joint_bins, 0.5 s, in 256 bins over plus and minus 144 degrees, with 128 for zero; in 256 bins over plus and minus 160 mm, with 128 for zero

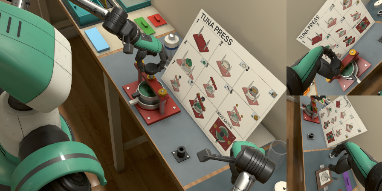R joints 53 78 -27 110 102 -76 -22, 464 -303 170, 0 -1 -100, 64 76 -1, 34, tips 15 22 124, 23 71 126, 6 71 125, -10 40 66, -21 39 60. L joints 142 59 -125 128 79 -58 57, 462 149 159, 0 1 -100, -97 26 1, 38, tips 15 -20 124, 24 -73 125, 6 -74 125, -10 -43 56, -22 -42 51. Torso joints 233. Base. Camera 20 -672 1041, 30 60 -74, 89 -46 -1

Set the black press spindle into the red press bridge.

128 128 128 128 128 128 128 90 128 128 128 128 128 128 128 128 128 128 128 128 128 128 128 109 131 146 114 159 127 60 62 128 128 128 128 128 128 128 128 128 128 128 128 128 128 128 127 128 128 128
